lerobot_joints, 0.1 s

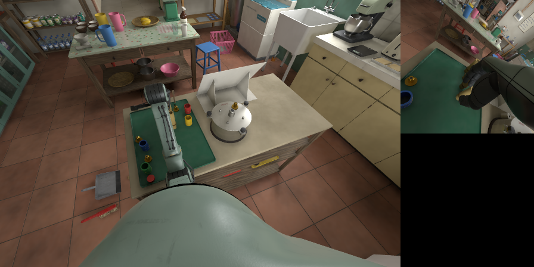R joints -9 29 112 -2 -104 2, 673 103 964, 1 0 -100, 100 10 1, 38, tips 19 28 149, 31 85 150, 8 85 150, -13 48 79. Torso joints 573. Base. Head -9 54. Camera 102 -12 1544, 58 -10 -81, -16 -99 0
{"j1.pos": -8.8, "j2.pos": 29.3, "j3.pos": 111.7, "j4.pos": -2.3, "j5.pos": -103.7, "j6.pos": 1.9, "grip.pos": 33, "thumb_x.pos": 19.3, "thumb_y.pos": 28.1, "thumb_z.pos": 148.8, "index_x.pos": 30.6, "index_y.pos": 84.7, "index_z.pos": 149.9, "middle_x.pos": 8.5, "middle_y.pos": 84.9, "middle_z.pos": 150.2, "ring_x.pos": -13.3, "ring_y.pos": 48.3, "ring_z.pos": 79.2, "t1.pos": 572.9, "forward.pos": 0.0, "left.pos": 0.0, "turn_left.pos": 0.0, "pan.pos": -9.4, "tilt.pos": 54.0}

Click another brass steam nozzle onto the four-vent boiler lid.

{"j1.pos": -14.1, "j2.pos": 29.2, "j3.pos": 110.6, "j4.pos": -3.7, "j5.pos": -102.5, "j6.pos": 3.5, "grip.pos": 33, "thumb_x.pos": 19.4, "thumb_y.pos": 27.8, "thumb_z.pos": 148.8, "index_x.pos": 30.6, "index_y.pos": 85.1, "index_z.pos": 149.9, "middle_x.pos": 8.4, "middle_y.pos": 85.0, "middle_z.pos": 150.2, "ring_x.pos": -13.3, "ring_y.pos": 48.3, "ring_z.pos": 78.7, "t1.pos": 572.9, "forward.pos": 0.0, "left.pos": 0.0, "turn_left.pos": 0.0, "pan.pos": -9.3, "tilt.pos": 54.0}
